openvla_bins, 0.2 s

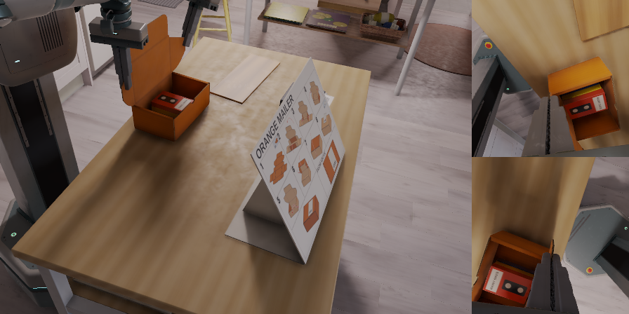R -288 -192 1085, -6 74 67, -98 -17 9, 2. L -158 -361 1298, -33 88 33, 78 46 -43, 2. Base. Camera 768, 6 -74 -67

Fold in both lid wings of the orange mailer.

132 128 128 130 108 109 1 132 131 124 127 148 145 0 128 128 128
